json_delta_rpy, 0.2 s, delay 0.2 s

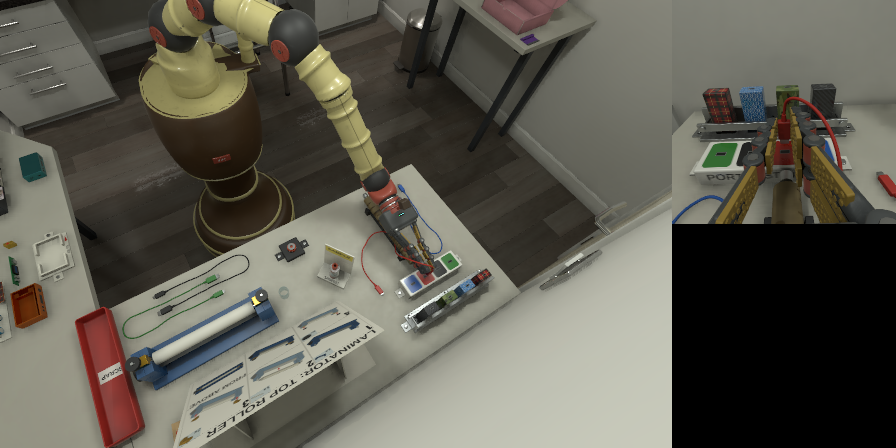R 835 444 902, 96 15 -23, 15 -99 0, 15. Base. Camera 1048 52 1757, -43 21 -88, 37 93 4

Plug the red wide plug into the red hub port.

{"arm": {"position": {"x": -0.5, "y": -0.1, "z": -5.7}, "grip": 0.06}}
